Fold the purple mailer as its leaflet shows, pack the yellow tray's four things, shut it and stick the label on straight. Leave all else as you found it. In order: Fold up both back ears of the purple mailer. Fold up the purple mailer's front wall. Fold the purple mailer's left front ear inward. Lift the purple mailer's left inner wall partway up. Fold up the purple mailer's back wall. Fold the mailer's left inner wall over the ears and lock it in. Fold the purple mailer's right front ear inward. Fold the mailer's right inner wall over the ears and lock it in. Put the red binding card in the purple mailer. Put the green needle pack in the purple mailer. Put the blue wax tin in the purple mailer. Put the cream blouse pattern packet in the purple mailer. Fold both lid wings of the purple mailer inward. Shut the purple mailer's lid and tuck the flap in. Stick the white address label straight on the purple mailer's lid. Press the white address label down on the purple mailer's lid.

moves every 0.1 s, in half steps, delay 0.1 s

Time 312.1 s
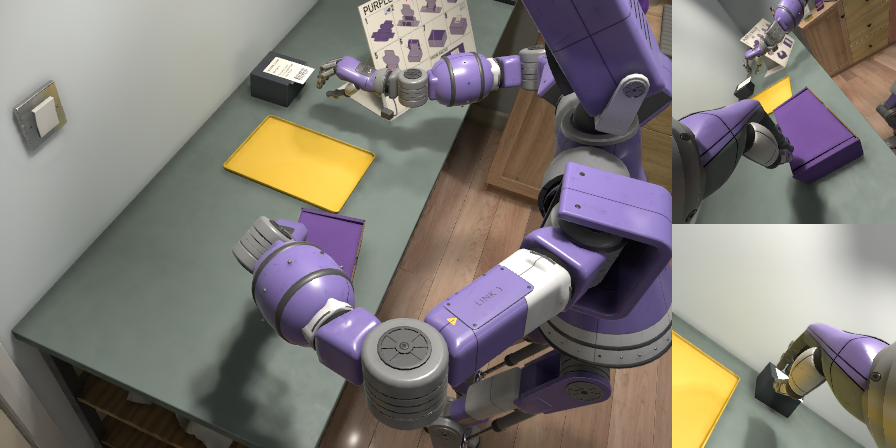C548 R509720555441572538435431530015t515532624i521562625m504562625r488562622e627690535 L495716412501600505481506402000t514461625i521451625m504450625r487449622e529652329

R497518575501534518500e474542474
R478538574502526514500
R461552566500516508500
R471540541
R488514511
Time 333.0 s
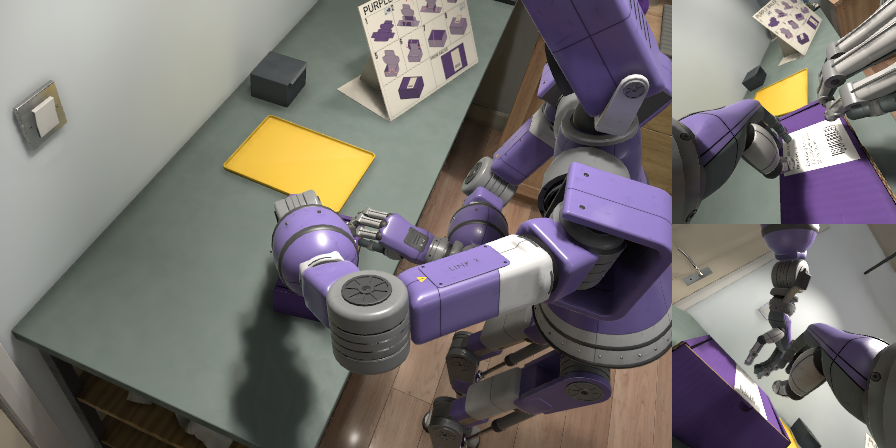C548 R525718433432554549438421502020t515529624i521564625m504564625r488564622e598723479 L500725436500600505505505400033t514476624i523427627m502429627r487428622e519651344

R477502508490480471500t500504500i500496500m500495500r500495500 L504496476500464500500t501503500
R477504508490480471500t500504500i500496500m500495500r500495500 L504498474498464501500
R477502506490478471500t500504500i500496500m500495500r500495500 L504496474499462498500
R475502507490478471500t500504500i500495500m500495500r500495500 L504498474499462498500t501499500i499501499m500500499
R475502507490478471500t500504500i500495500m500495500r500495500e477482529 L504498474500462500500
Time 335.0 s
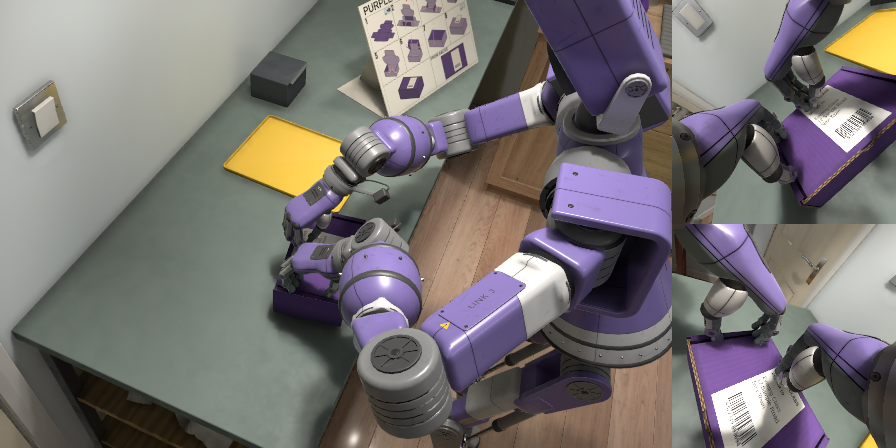C548 R501729434496600496410494456000t515542623i521552625m504549625r488551622e577706497 L505729413497600501591503459047t513485624i521422625m504422625r487422622e529658329

R555506488t501508497i499495498m500498499
R559506487501500498500t503520492i499487495m500495497 Lt504499501
R559506487t504530485i498481491m500492495
R556506492m501492496
R546504511 Lt505499501
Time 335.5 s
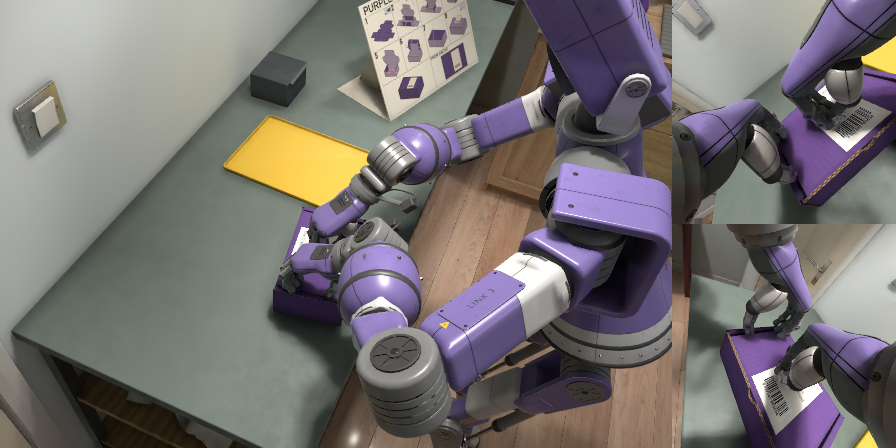C548 R514730432496600496410494457000t514546622i522551625m504549624r488551622e583710498 L505729412498600501591503459047t513484624i521422625m504422625r487422622e529658329

R531504531
R509504543
R489502544 Lt505499501
R465502534
R446502522t503517491i498486494m499495497
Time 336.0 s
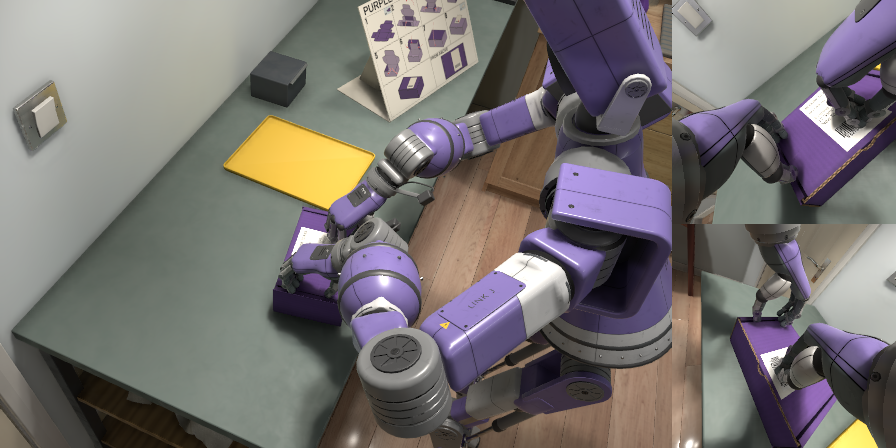C548 R519730439496600496410495456000t515548622i522552626m506549625r488551622e588709505 L505729412497600501591503459047t514484624i521422625m504422625r487422622e529658329

R440502514t501509496i499491497m498497499 Lt506499501
R440502514t500500499i500497499m498500500 Lt506499501
R438502514t500497500i500499500m499502501e468480496 Lt506499502
R441502513t500497500i499500500m500502501
R463502510i500501500
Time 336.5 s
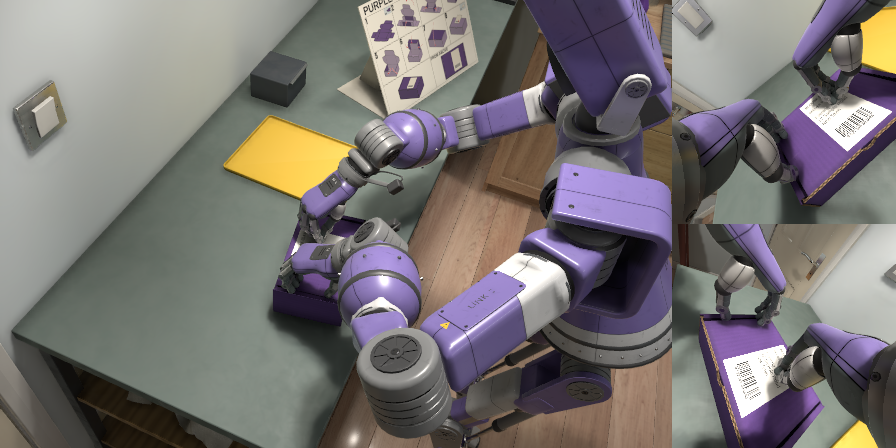C548 R504729443497600496410495456000t514544622i522551626m503549625r488551622e580705503 L505729412497600501591503459047t514484625i521422625m504422625r487422622e529658329

R485504504 Lt507499501
hold
Lt507499500
R498502501 L499520498
R498490501 L499510498
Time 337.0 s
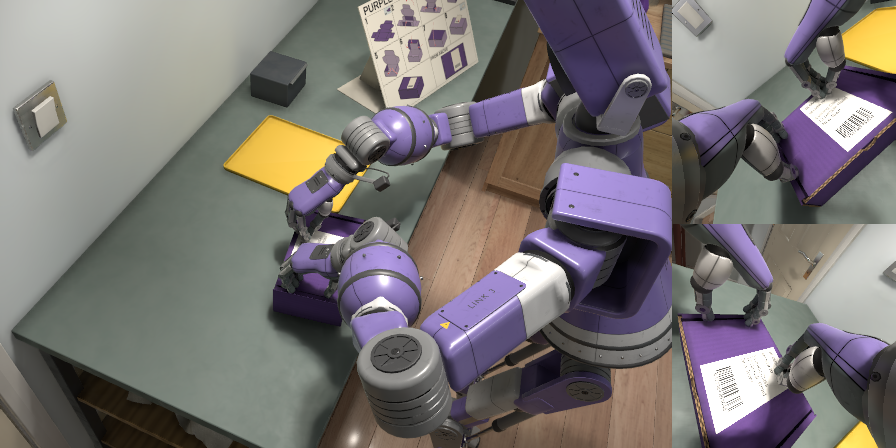C548 R501729444496600496410495456000t514543622i522552625m503549625r488551622e579704503 L505729412498600501591502459047t515484625i521422625m504422625r487422622e529658329

R498478501 L499494498
R498468499i500499500 L500482500t506500500
R502464506 L499470498t499498499i500502500m500502500r500502500
R506464538t500494501i500504501m500506501r499506501 L493464481t495495499m500501500
R509464572t500482502i501517502m500514501r499511500 L487460464t495489498i500505500m500502500
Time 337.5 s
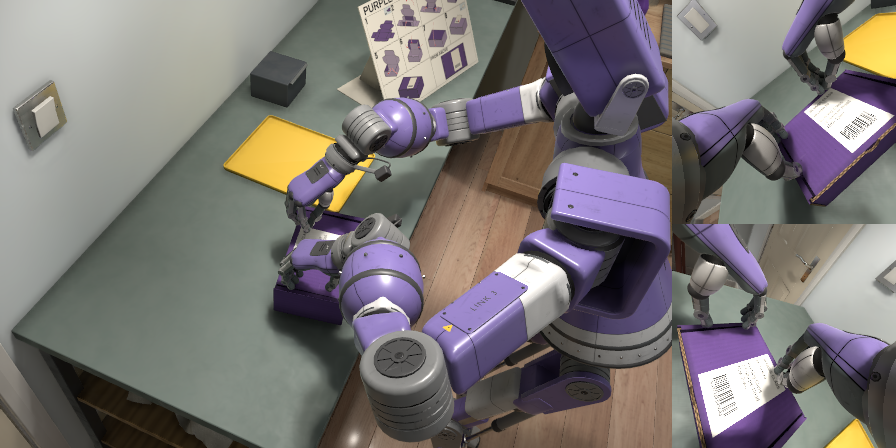C548 R501722445496600496410495456000t514543622i523552626m503551625r488551622e577702504 L505725411497600502591504459044t520482625i521423625m504423625r487423622e530657328

R511460590t500476501i500521500m500520500r500521501 L483460457t497499500i500501500m500500501
R514460592t500480501i499517500r501516500 L482460455t499503500m500502500
R514462592t500489500i498510498m501512499r501509499 L482460455m500501500
R512464584r500506499 L485464458
R505478550500500500500t501499500 L491478475
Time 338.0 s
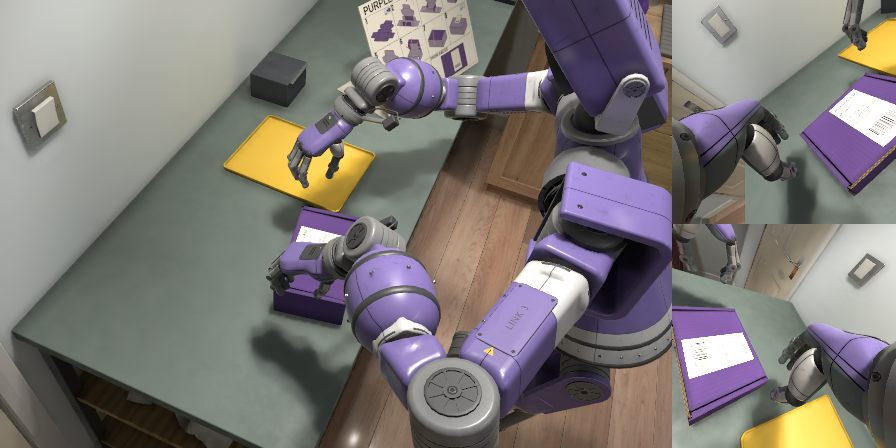C548 R505710471496600496410495457042t514518624i521575626m504574625r488573622e585695520 L500713399497600502591504459041t515481624i521425625m504425625r487424622e543651315

R501494518t501501500i499500500 L496492491
Ri500499500
hold
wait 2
L500504500
R501502498
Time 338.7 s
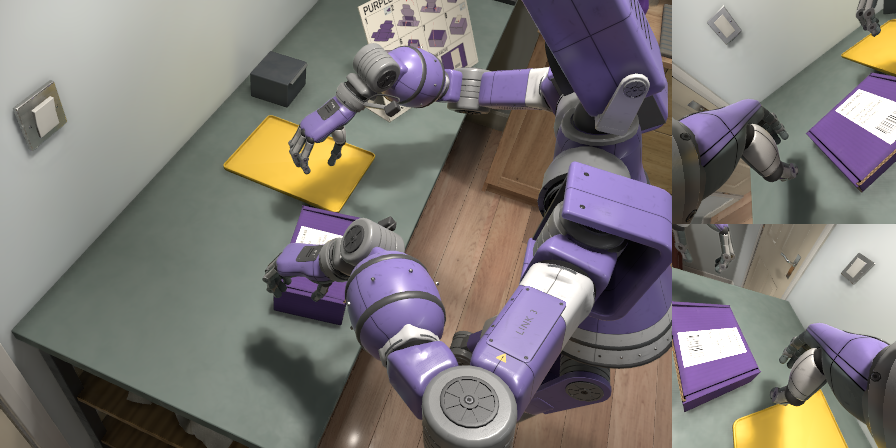C548 R505710473496600496410495457042t515519624i521575625m504575625r488576622e586694521 L499712398496600502591504459041t515481624i521425625m504425625r487424622e544651315

hold
hold
R500502500
hold
hold
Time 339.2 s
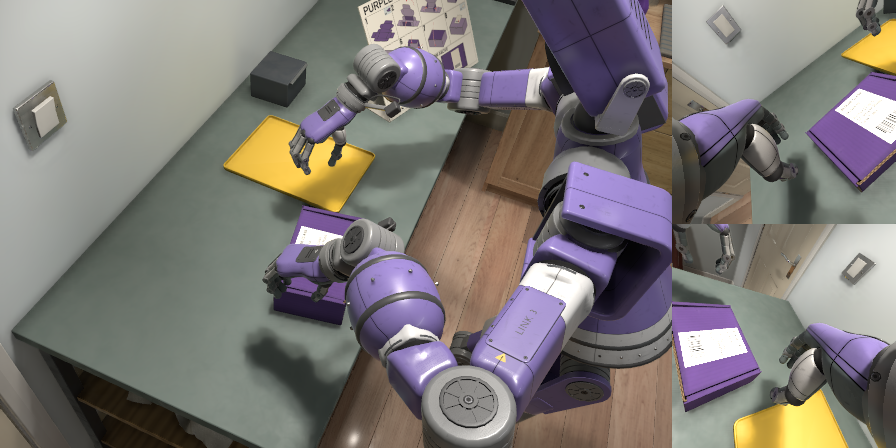C548 R505710473496600496410495457042t515519624i521575625m504575625r488576622e586694521 L499712398497600502591504459041t515481624i521425625m504425625r487424622e544651315

hold
hold
hold
hold
hold
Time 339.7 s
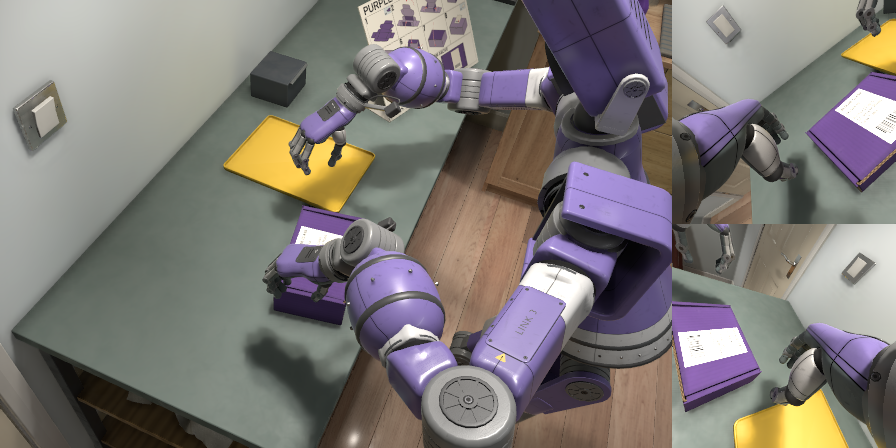C548 R505710473496600496410495457042t515519624i521575625m504575625r488576622e586694521 L499712398497600502591504459041t515481624i521425625m504425625r487424622e544651315

done
